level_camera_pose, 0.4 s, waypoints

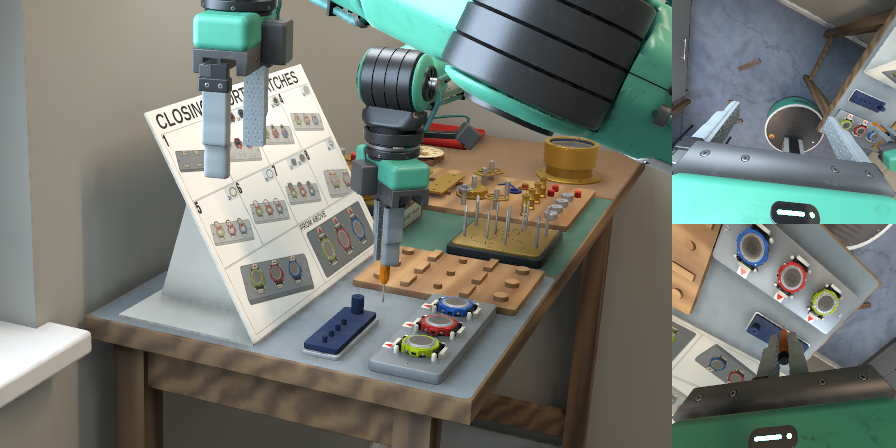R 78 432 1257, 0 100 0, 37 0 -93, 11. L -78 236 956, 0 100 0, 19 0 98, 110. Base. Camera 545, 1 30 95, 100 -4 0
R519608564500600500537500407011 L481559489500600500519500598110 B500500500

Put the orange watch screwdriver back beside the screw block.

R514608573499600501582501442000
